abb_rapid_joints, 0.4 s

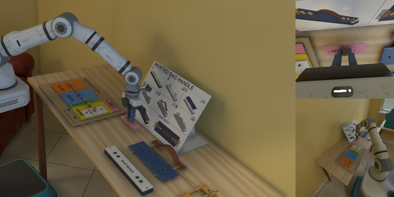R joints 55 56 70 0 54 -47, 445 -556 54, 0 -1 -100, -15 -99 1, 17. Torso joints 501. Camera -551 -1620 955, 63 61 -47, 73 -68 9
MoveAbsJ [55.2,56.0,69.9,-0.4,53.8,-46.5], vmax, fine, tool0;
g_MoveTo 17.4;
Set_torso [501.4];

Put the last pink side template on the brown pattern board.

MoveAbsJ [55.7,44.2,88.0,0.3,47.9,-47.4], vmax, fine, tool0;
g_MoveTo 0.3;
